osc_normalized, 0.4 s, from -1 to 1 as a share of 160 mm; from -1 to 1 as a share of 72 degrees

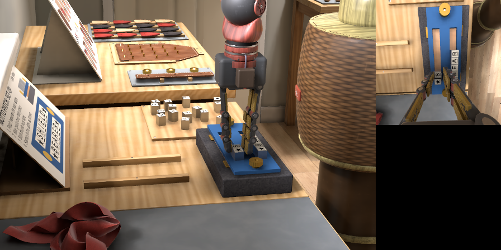R 398 396 73, 0 0 -100, -99 -16 0, 28. Camera 527 1555 555, -2 -93 -36, -100 2 1

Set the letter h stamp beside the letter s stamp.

[0.005, -0.295, 0.128, -0.007, 0.001, -0.301, 0.57]
